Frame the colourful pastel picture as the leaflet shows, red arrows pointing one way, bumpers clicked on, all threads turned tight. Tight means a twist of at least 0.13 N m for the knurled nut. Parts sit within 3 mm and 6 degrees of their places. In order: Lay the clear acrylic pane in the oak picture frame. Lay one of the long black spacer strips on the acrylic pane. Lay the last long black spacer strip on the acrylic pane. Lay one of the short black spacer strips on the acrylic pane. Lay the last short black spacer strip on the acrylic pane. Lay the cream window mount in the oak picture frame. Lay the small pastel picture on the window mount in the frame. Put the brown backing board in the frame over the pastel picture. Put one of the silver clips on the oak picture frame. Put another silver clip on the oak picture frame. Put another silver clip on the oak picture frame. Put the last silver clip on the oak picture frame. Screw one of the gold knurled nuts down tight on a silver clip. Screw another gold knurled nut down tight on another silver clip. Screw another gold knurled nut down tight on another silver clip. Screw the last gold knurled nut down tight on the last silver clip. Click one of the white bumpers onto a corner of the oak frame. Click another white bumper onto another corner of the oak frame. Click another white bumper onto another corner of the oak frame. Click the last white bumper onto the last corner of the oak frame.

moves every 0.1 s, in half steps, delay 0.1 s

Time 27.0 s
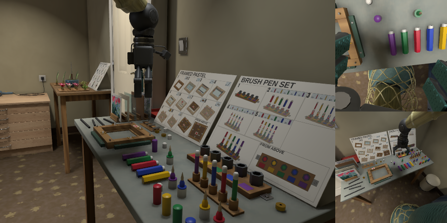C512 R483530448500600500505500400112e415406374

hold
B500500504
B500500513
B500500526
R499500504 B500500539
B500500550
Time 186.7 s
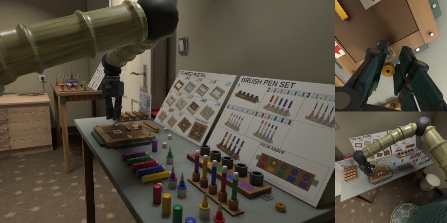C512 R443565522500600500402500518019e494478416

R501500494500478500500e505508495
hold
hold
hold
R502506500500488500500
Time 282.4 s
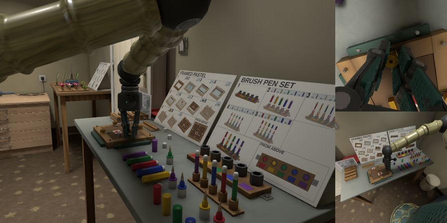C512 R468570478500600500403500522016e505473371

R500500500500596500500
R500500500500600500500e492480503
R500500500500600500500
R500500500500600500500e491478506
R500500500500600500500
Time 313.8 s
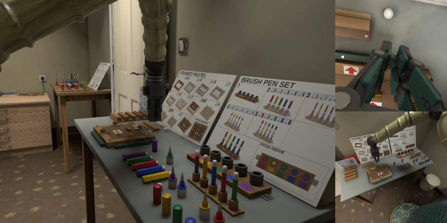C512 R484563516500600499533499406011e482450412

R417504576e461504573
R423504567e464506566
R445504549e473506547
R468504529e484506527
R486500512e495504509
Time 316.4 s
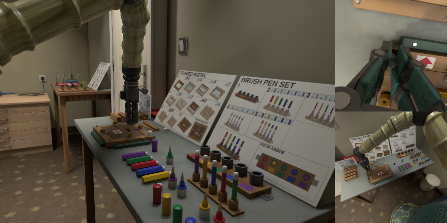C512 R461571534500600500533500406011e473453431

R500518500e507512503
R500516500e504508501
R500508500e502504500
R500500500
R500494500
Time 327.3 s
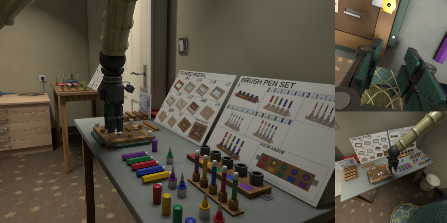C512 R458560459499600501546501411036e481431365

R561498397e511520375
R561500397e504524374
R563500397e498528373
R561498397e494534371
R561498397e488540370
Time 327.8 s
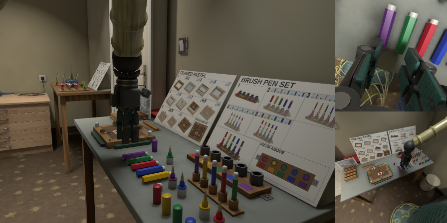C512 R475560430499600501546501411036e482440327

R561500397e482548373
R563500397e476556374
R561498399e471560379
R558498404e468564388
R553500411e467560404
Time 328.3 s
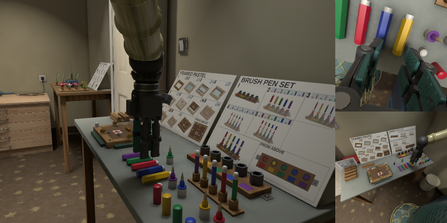C512 R491560402499600502546502411036e475458291

R537508439e478542441
R521512468e492524475
R510508488
R501502496
hold
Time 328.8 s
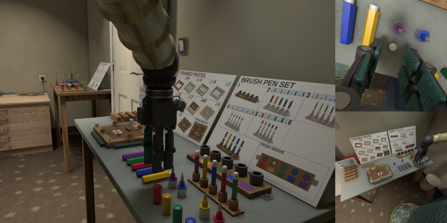C512 R496562393499600500546501411036e472465282

R500500498
R500502500500500500489
R500510502500498500500
R502522502500496500500
R504532501
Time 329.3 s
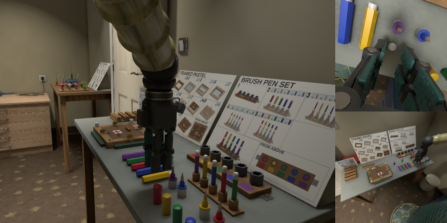C512 R497565393499600500547500412025e472465283

R502540502500498498500e516512510
R500544500e516514510
R500542500500500500500e514512510
R500534500e511510508
R498524500e509508505
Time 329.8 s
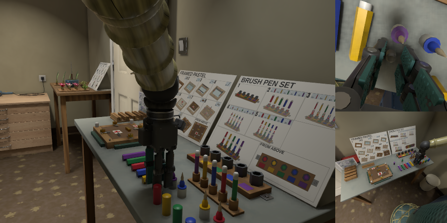C512 R497576393500600500548500412025e476468286

R498514500
hold
hold
R498498502500500500475
hold
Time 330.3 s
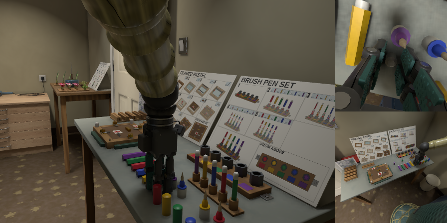C512 R497578393500600500548500412020e477468286

R500498500
hold
hold
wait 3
R498500502
hold
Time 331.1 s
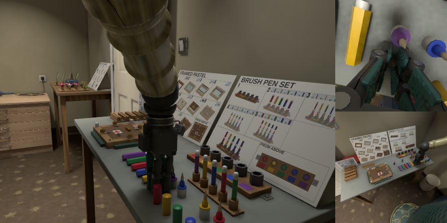C512 R497578393500600500548500412011e477468287

hold
hold
R500480500
R498458502
R493428509e480478491
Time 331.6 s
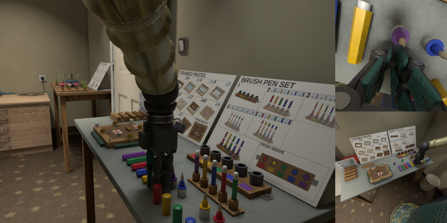C512 R497574393500600500548500412011e476467286

R485412523e482466503
R468438554e503444546
R452476582e525428591
R443498600e533428616
R436500607e532436627
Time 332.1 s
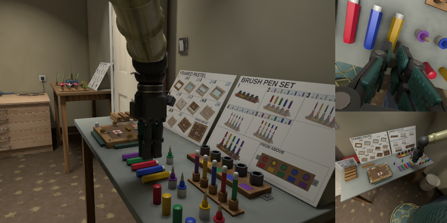C512 R488561410500600499548499412011e478451303

R432500608e527442633
R433500612e521450634
R433502614e516458639
R433502614e510464640
R433500614e501472637
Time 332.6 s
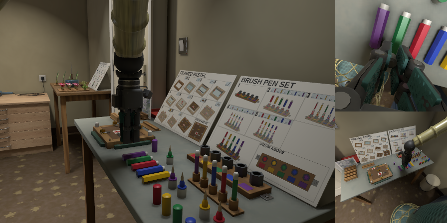C512 R470561440500600499548499412011e483436342

R433502612e495478632
R436506607e492486627
R439508603e489492623
R452514580e491500597
R468520552e496506565
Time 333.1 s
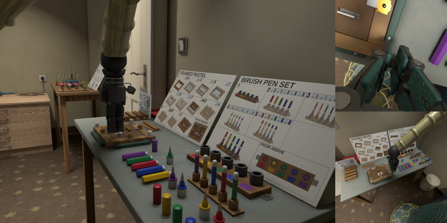C512 R454562468500600499548499412011e480431377

R486514525e501508532
R495506509
hold
hold
R491506497
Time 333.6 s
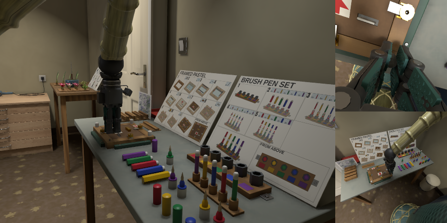C512 R453564471500600500548500412011e480432381

R487514492
R489518492
R493520495
R498518498
R498514498
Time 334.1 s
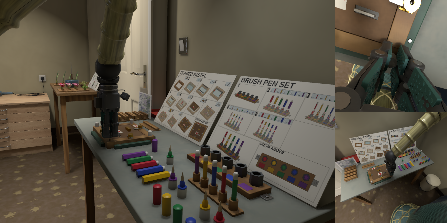C512 R450569470500600500548500412011e480433384

R498514500
R500518500e506510509
R500518502e507512509
R498518502
R498520502
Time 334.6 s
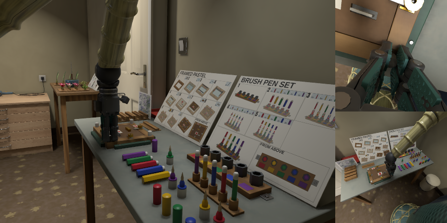C512 R450571469500600500548500412011e481434385

R498518502
R498510502
R498500502
R498496502
R498492502
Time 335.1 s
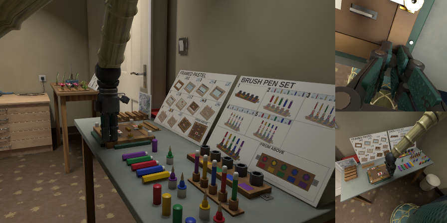C512 R450571470500600500548500412011e480434385

hold
hold
hold
R500500500
R500502500500500500513
hold
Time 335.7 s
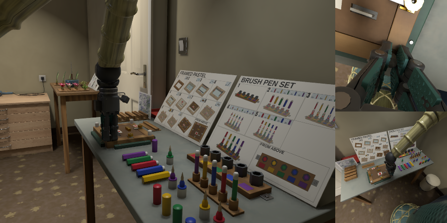C512 R450571470500600500548500412011e480434385

hold
hold
R500498500
R500488500
R498470500e499492478
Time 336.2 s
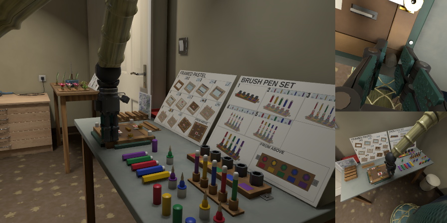C512 R450570470500600500548500412024e480433384

R497442496e495484456
R500420486500500500536e488474437
R500412464e487470415
R503414443e487474395
R504420435e487482391
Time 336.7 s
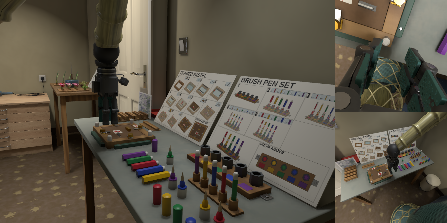C512 R450549462500600501548501412059e477427364

R503432439e487488403
R501452455e489494431
R502472473e491498459
R502488486e495500483
Re499500496
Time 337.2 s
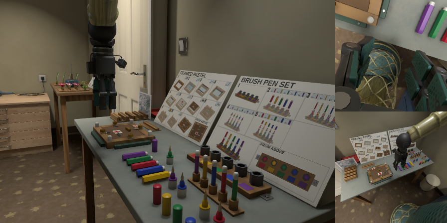C512 R451538451500600500548501412060e474425347

hold
hold
hold
R498500502
hold
hold
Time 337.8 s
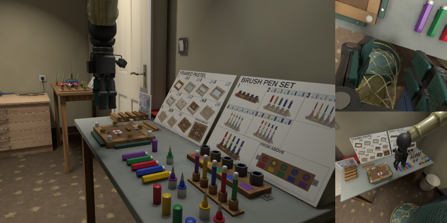C512 R451538451500600500548500412060e474425347

hold
hold
hold
hold
hold
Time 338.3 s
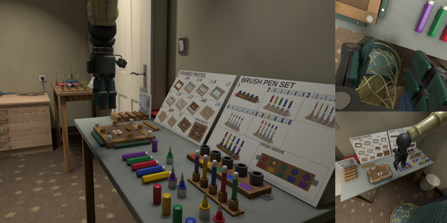C512 R451538451500600500548500412060e474425347

hold
hold
hold
hold
hold
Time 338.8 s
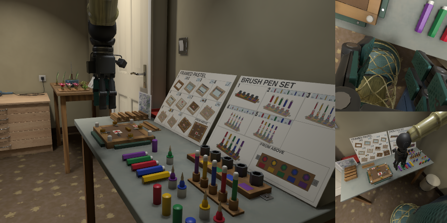C512 R451538451500600500548500412060e474425347

done
